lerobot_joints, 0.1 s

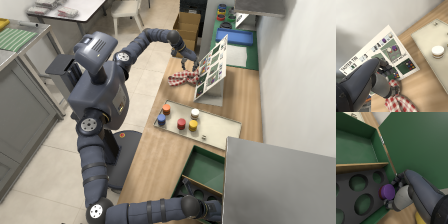R joints 79 66 -78 83 82 -53 -7, 627 -426 68, 6 -13 -99, 93 37 1, 33, tips 15 14 124, 15 80 125, 6 44 73, -10 41 63, -22 40 56. L joints 68 78 -41 127 77 -89 44, 450 329 205, 0 0 -100, -100 0 0, 40, tips 15 -19 124, 21 -74 125, 4 -75 125, -12 -75 122, -28 -77 109. Torso joints 581. Base. Camera 470 -594 1002, -10 58 -81, 99 16 0
{"right_j1.pos": 79.3, "right_j2.pos": 66.2, "right_j3.pos": -78.3, "right_j4.pos": 82.6, "right_j5.pos": 81.6, "right_j6.pos": -53.1, "right_j7.pos": -7.1, "right_grip.pos": 34, "right_thumb_x.pos": 14.9, "right_thumb_y.pos": 13.9, "right_thumb_z.pos": 124.2, "right_index_x.pos": 14.6, "right_index_y.pos": 79.7, "right_index_z.pos": 125.3, "right_middle_x.pos": 6.3, "right_middle_y.pos": 43.5, "right_middle_z.pos": 72.5, "right_ring_x.pos": -9.7, "right_ring_y.pos": 40.6, "right_ring_z.pos": 63.1, "right_little_x.pos": -22.0, "right_little_y.pos": 39.6, "right_little_z.pos": 56.0, "left_j1.pos": 68.3, "left_j2.pos": 78.1, "left_j3.pos": -40.8, "left_j4.pos": 126.7, "left_j5.pos": 76.5, "left_j6.pos": -89.1, "left_j7.pos": 43.9, "left_grip.pos": 42, "left_thumb_x.pos": 15.1, "left_thumb_y.pos": -19.1, "left_thumb_z.pos": 124.2, "left_index_x.pos": 21.0, "left_index_y.pos": -74.5, "left_index_z.pos": 125.2, "left_middle_x.pos": 4.1, "left_middle_y.pos": -74.6, "left_middle_z.pos": 124.8, "left_ring_x.pos": -12.4, "left_ring_y.pos": -74.8, "left_ring_z.pos": 121.7, "left_little_x.pos": -27.6, "left_little_y.pos": -76.9, "left_little_z.pos": 109.0, "t1.pos": 580.9, "forward.pos": 0.0, "left.pos": 0.0, "turn_left.pos": 0.0}

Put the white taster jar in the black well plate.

{"right_j1.pos": 82.1, "right_j2.pos": 66.2, "right_j3.pos": -76.7, "right_j4.pos": 83.7, "right_j5.pos": 81.7, "right_j6.pos": -57.5, "right_j7.pos": -6.2, "right_grip.pos": 34, "right_thumb_x.pos": 15.3, "right_thumb_y.pos": 14.0, "right_thumb_z.pos": 124.2, "right_index_x.pos": 14.6, "right_index_y.pos": 79.9, "right_index_z.pos": 125.3, "right_middle_x.pos": 6.3, "right_middle_y.pos": 44.0, "right_middle_z.pos": 73.1, "right_ring_x.pos": -9.7, "right_ring_y.pos": 40.6, "right_ring_z.pos": 65.1, "right_little_x.pos": -21.6, "right_little_y.pos": 39.5, "right_little_z.pos": 58.1, "left_j1.pos": 68.3, "left_j2.pos": 78.2, "left_j3.pos": -40.8, "left_j4.pos": 126.8, "left_j5.pos": 76.5, "left_j6.pos": -89.0, "left_j7.pos": 43.9, "left_grip.pos": 42, "left_thumb_x.pos": 14.7, "left_thumb_y.pos": -19.4, "left_thumb_z.pos": 123.7, "left_index_x.pos": 21.0, "left_index_y.pos": -74.6, "left_index_z.pos": 125.2, "left_middle_x.pos": 4.1, "left_middle_y.pos": -73.8, "left_middle_z.pos": 124.5, "left_ring_x.pos": -12.5, "left_ring_y.pos": -74.6, "left_ring_z.pos": 121.7, "left_little_x.pos": -27.5, "left_little_y.pos": -77.1, "left_little_z.pos": 109.0, "t1.pos": 581.0, "forward.pos": 0.0, "left.pos": 0.0, "turn_left.pos": 0.0}
